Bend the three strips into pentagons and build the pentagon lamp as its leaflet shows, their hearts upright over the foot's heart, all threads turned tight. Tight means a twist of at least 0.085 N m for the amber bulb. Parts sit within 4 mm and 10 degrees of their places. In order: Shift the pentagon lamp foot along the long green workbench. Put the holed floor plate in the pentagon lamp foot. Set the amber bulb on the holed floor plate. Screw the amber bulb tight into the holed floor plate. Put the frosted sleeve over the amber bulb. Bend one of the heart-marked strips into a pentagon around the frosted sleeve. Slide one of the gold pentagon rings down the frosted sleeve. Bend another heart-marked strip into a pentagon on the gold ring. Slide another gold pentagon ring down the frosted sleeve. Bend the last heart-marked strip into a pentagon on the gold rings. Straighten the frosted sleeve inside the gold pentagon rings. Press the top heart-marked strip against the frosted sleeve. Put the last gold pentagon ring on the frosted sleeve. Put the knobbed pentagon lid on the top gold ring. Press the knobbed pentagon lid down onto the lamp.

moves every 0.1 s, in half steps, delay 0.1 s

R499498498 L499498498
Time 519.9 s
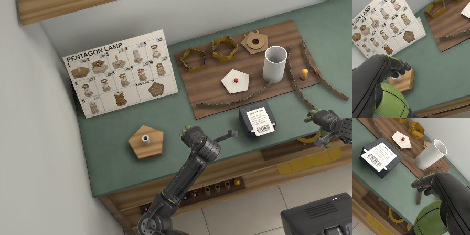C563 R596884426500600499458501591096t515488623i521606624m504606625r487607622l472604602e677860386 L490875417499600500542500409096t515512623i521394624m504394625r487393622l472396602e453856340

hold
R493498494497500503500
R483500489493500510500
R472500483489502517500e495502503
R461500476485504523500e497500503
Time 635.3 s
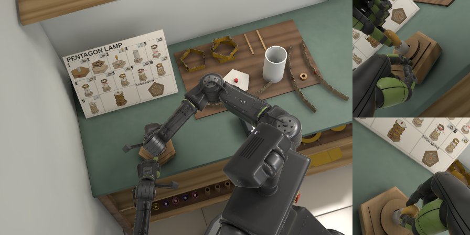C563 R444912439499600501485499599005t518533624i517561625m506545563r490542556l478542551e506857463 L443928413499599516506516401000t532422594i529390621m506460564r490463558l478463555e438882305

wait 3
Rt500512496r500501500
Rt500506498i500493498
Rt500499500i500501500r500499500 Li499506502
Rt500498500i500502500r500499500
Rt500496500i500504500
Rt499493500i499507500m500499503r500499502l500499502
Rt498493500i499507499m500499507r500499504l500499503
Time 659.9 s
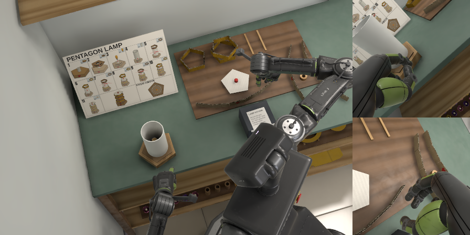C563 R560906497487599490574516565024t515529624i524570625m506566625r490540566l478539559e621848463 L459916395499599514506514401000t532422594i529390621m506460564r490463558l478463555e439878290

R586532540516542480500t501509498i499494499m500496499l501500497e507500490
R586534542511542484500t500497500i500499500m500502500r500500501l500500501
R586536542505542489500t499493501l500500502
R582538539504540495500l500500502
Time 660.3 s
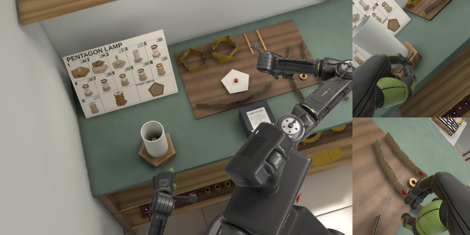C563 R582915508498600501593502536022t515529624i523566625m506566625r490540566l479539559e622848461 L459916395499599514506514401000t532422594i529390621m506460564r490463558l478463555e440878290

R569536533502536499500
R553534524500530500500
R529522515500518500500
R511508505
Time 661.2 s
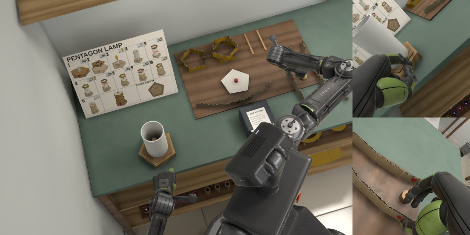C563 R592922513498600502598501518024t515527624i524567625m506566625r490540566l479539559e622848461 L459916395499599514506514401000t532422594i529390621m506460564r490463558l478463555e440878290

R495498496
hold
hold
R499518496e500508500
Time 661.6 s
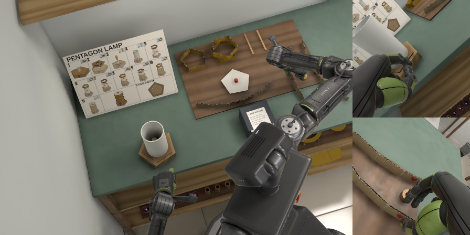C563 R592922513498600502598501518024t515527624i524567625m506566625r490540566l479539559e622848462 L459916395499599514506514401000t532422594i529390621m506460564r490463558l478463555e440878290

R501536496499500502500t500504500i500496500m500496500
R501536496
R501526498i500495500m500496500
R501514498t500503500i500495500m500496500
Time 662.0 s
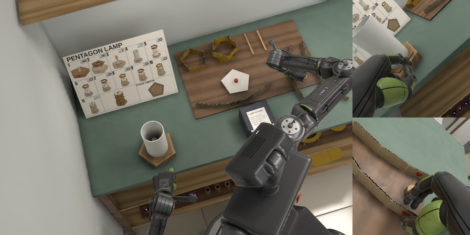C563 R592929513498600501598502518017t515531624i524563625m506563625r490540566l479539559e621849463 L459916395499599514506514401000t532422594i529390621m506460564r490463558l478463555e440878290

Rt500503500i500496500m500496500
Ri500495500m500496500
Rt500503500i500495500m500496500
Rt500503500i500495500m500496500
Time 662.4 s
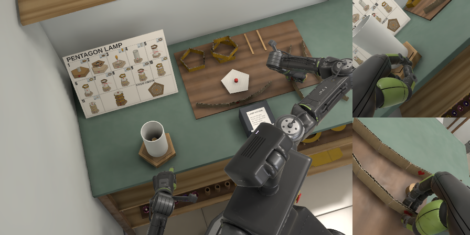C563 R592930513498600501598502518009t515534624i524557625m506558625r490540566l479539559e621849463 L459916395499599514506514401000t532422594i529390621m506460564r490463558l478463555e440878290

Rt500503500i500495500m500496500
Rt500503500i500495500m500496500
Rt500503501m500496501
Rt500502500i499498499m500500499
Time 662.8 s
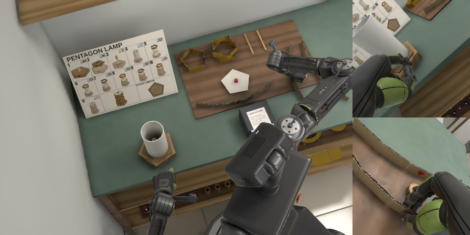C563 R592930513498600501598502518002t515536625i524553626m506553625r490540566l479539559e621849463 L459916395499599514506514401000t532422594i529390621m506460564r490463558l478463555e440878290

Rt501509497i499496498m500498498r500500498l500500499
R498494499t502515494i498493497m500495497r500500497l500500497 L501492496500502500500
R490474505500492500500t502516494i498493497m499493497l501500497 L509464490494516500500
R476454512501480498500t502516494i498491496m499491496r500500497 L518430482485530500500
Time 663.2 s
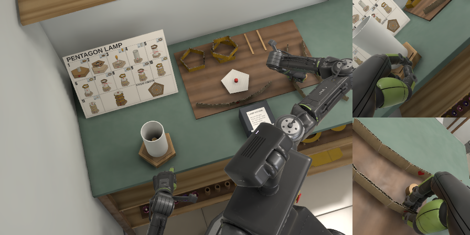C563 R590926514497600501597502523000t515538624i524552625m506553625r490540563l479539557e621848463 L461910394500599511498511401000t532422594i529390621m506460564r490463558l478463555e438876291

R451444511501462498500r500500497l501501498 L522412475481538501500
R424440505501446498500l500500498 L524406474480542503500
R412442493500440500500i497491497r500500497l500500498 L529402473480544504500
R410448482496440505500l500500498e500506500 L529402471480544504500
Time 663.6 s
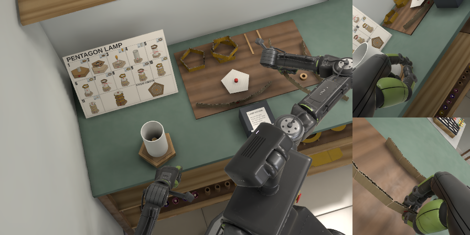C563 R576916514498600500584501554000t515538624i524552625m506553625r490540560l479540555e620847464 L466893388498600498471498404000t532422594i529390621m506460564r490463558l478463555e432861297

R410454471494440507500r500501497l500501498 L529404471479542506500
R412456466491440508500 L531408472481542507500
R411458461491440508500 L529428471483538508500
R410458459492438506500m499493497r499501498l500501498 L524452474488530507500
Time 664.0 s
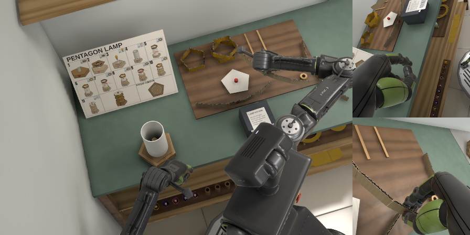C563 R555905506494600492546510588000t515538624i523552626m506553625r490541558l479541553e619847465 L473873381489598485443482420000t532422594i529390621m506460564r490463558l478463555e428849307

R411460457491440503500 L513476483493516504500
R410462452491440502500
R408464450493438502500r500502499 L501498498
R409464448493438502500
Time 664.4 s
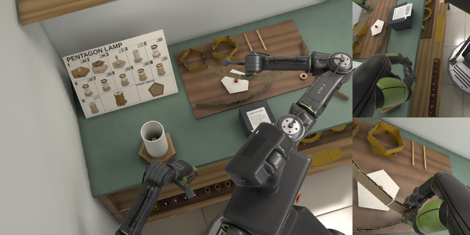C563 R537898497498599485507515599000t515538624i523552626m505553625r490542556l478542551e613846470 L474871380487598484439479423000t532422594i529390621m506460564r490463558l478463555e428846310

R411464447496440501500
R412466445498440499500
R413466443500438500500
R413468441501438502500
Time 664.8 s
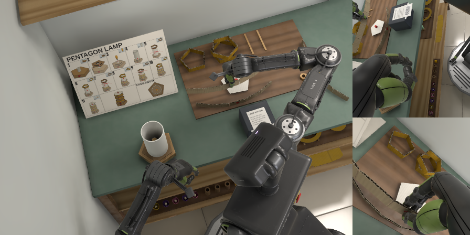C563 R518891485506599484462517591000t515538624i523552626m505553625r490543556l478542551e602845479 L474871380487598484439479423000t532422594i529390621m506460564r490463558l478463555e428846310

R414468437503440503500
R417468436505440504500
R417468436507438506500e435482522
R417470434505438510500e437476517
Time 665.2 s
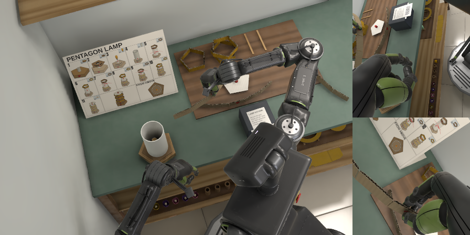C563 R497884470509599493420512559000t515538624i523552626m505553625r490543556l478542551e587842485 L474871380487598484439479423000t532422594i529390621m506460564r490463558l478463555e428846310

R422472433505440512500e440480513
R424472432505442512500
R425472430504440514500
R427474430504440516500
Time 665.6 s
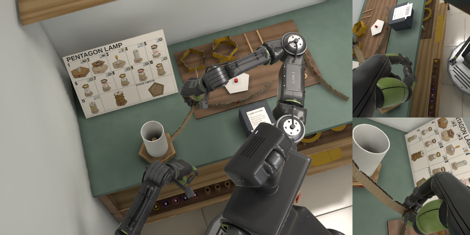C563 R482879458503600499403504524000t515538624i523552626m505553625r490543556l478542551e572838488 L474871380487598484439479423000t532422594i529390621m506460564r490463558l478463555e428846310

R429478429502440515500
R430478427500440515500
R431480423499440512500
R434482420497440510500e421494493
